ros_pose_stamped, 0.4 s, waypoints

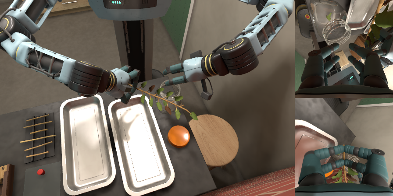R 406 -3 115, -43 44 -79, -67 43 60, 0, tips 19 -6 108, 19 6 108, -19 6 108, -19 -6 108. L 406 128 154, -32 -61 -73, 42 -78 46, 22, tips 19 19 131, 19 -19 131, -19 -19 131, -19 19 131. Base. Camera 771 31 635, -52 2 -86, 5 100 0
right_pose: {position: {x: 0.4056, y: -0.0029, z: 0.1154}, orientation: {x: 0.434, y: -0.840, z: -0.312, w: 0.093}}
right_gripper: {position: 0.0000}
right_thumb: {thumb_x: 0.0186, thumb_y: -0.0057, thumb_z: 0.1082}
right_index: {index_x: 0.0186, index_y: 0.0056, index_z: 0.1082}
right_middle: {middle_x: -0.0186, middle_y: 0.0057, middle_z: 0.1080}
right_ring: {ring_x: -0.0186, ring_y: -0.0056, ring_z: 0.1080}
left_pose: {position: {x: 0.4057, y: 0.1284, z: 0.1539}, orientation: {x: 0.916, y: 0.160, z: -0.224, w: 0.293}}
left_gripper: {position: 0.0215}
left_thumb: {thumb_x: 0.0186, thumb_y: 0.0189, thumb_z: 0.1306}
left_index: {index_x: 0.0186, index_y: -0.0188, index_z: 0.1309}
left_middle: {middle_x: -0.0186, middle_y: -0.0189, middle_z: 0.1307}
left_ring: {ring_x: -0.0186, ring_y: 0.0188, ring_z: 0.1307}
base: {forward: 0.0000, left: 0.0000, turn_left: 0.000}

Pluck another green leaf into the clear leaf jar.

right_pose: {position: {x: 0.4056, y: -0.0029, z: 0.1153}, orientation: {x: 0.434, y: -0.840, z: -0.312, w: 0.093}}
right_thumb: {thumb_x: 0.0186, thumb_y: 0.0074, thumb_z: 0.0960}
right_index: {index_x: 0.0186, index_y: -0.0132, index_z: 0.0880}
right_middle: {middle_x: -0.0186, middle_y: -0.0133, middle_z: 0.0880}
right_ring: {ring_x: -0.0186, ring_y: 0.0133, ring_z: 0.0879}
left_pose: {position: {x: 0.4671, y: 0.1583, z: 0.1962}, orientation: {x: 0.898, y: 0.150, z: -0.239, w: 0.338}}
left_gripper: {position: 0.0216}
left_thumb: {thumb_x: 0.0186, thumb_y: 0.0190, thumb_z: 0.1306}
left_index: {index_x: 0.0186, index_y: -0.0187, index_z: 0.1308}
left_middle: {middle_x: -0.0186, middle_y: -0.0190, middle_z: 0.1306}
left_ring: {ring_x: -0.0186, ring_y: 0.0190, ring_z: 0.1306}
